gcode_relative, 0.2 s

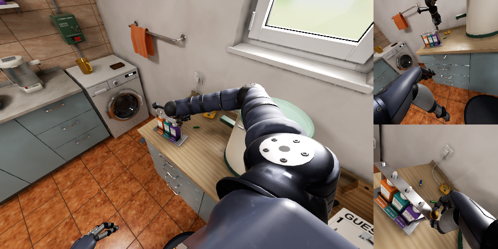R 542 -427 174, 0 0 -100, 38 -92 0, 9, tips 11 29 124, 19 62 125, 7 45 69, -10 42 62, -21 41 56. L 304 120 146, -18 -29 -94, -66 74 -10, 96, tips 15 12 123, 21 -106 124, 4 -106 125, -13 -107 122, -28 -104 102. Base. Head -44 47. Camera 107 -56 777, 49 -47 -73, -69 -72 0

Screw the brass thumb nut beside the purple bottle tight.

T1 G91 G1 X0.0 Y0.0 Z0.0 A0.0 B0.0 C0.0 S0.0
T1 M100 (thumb) 1.1 0.3 -1.0
T1 M100 (index) -1.8 0.6 0.2
